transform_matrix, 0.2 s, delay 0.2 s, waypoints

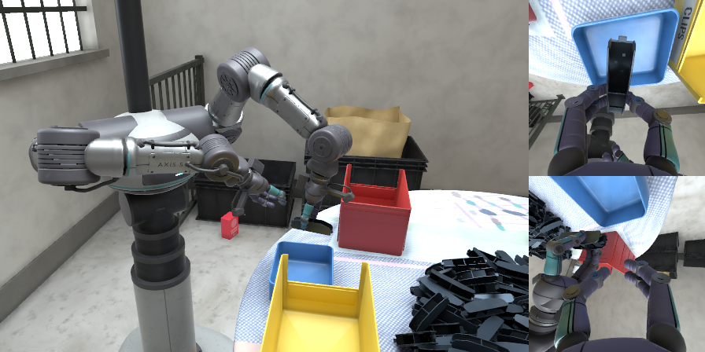R 319 135 174, 1 73 -68, -92 -25 -29, 15, tips 0 -13 96, 8 13 97, -8 13 97. L 366 172 135, -17 -11 -98, 53 -85 0, 12, tips 0 12 95, 8 -11 96, -8 -11 96. Camera 868 -291 527, -74 54 -40, 58 81 1
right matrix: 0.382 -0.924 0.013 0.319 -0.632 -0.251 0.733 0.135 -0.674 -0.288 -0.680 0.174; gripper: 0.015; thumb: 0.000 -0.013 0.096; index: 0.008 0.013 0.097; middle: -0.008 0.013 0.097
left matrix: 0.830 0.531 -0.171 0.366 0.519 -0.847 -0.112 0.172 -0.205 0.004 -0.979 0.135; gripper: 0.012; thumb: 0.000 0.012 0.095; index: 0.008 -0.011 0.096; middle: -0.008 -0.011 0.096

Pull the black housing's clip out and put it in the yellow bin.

right matrix: 0.444 -0.896 -0.011 0.327 -0.596 -0.305 0.743 0.141 -0.669 -0.324 -0.669 0.167; gripper: 0.016; thumb: 0.000 -0.014 0.096
left matrix: 0.782 0.602 -0.161 0.366 0.589 -0.798 -0.126 0.172 -0.205 0.004 -0.979 0.136; gripper: 0.001; thumb: 0.000 -0.016 0.076; index: 0.008 0.013 0.081; middle: -0.008 0.014 0.080
